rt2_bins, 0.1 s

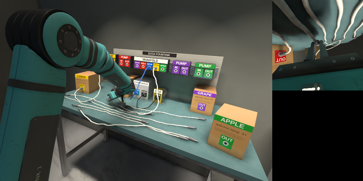R 827 143 820, 31 71 -63, -93 37 -4, 13. Base. Camera 8 -290 1198, 91 26 -31, 30 -95 6

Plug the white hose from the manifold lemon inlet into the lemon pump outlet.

0 135 135 145 128 127 108 254 128 128 128
